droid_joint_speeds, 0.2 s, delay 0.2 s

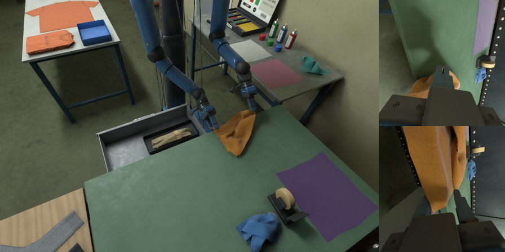R joints -39 1 62 -90 -36 17, 524 -25 154, 93 0 -38, 38 0 93, 49. L joints -5 -7 100 -5 -47 82, 550 188 241, 72 0 -69, 67 -26 70, 2. Torso joints 800. Base. Camera 1063 -450 1007, -56 28 -78, 43 90 2

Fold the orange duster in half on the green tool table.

[-0.05, -0.09, 0.17, 0.13, -0.05, -0.13, 0.66, 0.00, 0.00, 0.00, 0.00, 0.00, 0.00, 1.00, 0.000, 0.000, 0.000, 0.00]
